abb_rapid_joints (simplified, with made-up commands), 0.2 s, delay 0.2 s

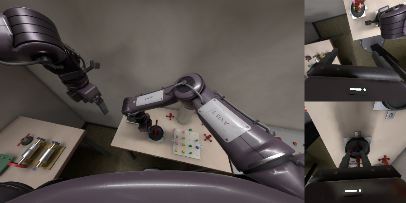R joints 87 -16 -128 67 -72 12 -88, 419 14 91, -5 -31 -95, 99 -14 0, 33. L joints 152 49 -136 125 -75 33 124, 394 242 404, 0 0 -100, -50 -87 0, 110. Torso joints 852. Base. Camera 132 1 756, 62 -1 -78, -2 -100 0
T_ROB_R: MoveAbsJ [86.5,-15.9,-128.2,67.1,-72.3,11.6,-88.0], v10, fine, tool0;
T_ROB_R: g_MoveTo 33.4;
T_ROB_L: MoveAbsJ [152.2,49.1,-135.7,124.5,-75.0,33.3,124.0], v10, fine, tool0;
T_ROB_L: g_MoveTo 110.0;
Set_torso [851.5];
Set_base [0.0,0.0,0.0];

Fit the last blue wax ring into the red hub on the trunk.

T_ROB_R: MoveAbsJ [91.0,-13.8,-126.9,87.5,-76.3,7.6,-88.0], v500, fine, tool0;
T_ROB_R: g_MoveTo 29.4;
T_ROB_L: MoveAbsJ [152.1,48.9,-135.6,124.4,-75.0,33.4,124.2], v10, fine, tool0;
Set_base [0.1,0.0,0.0];
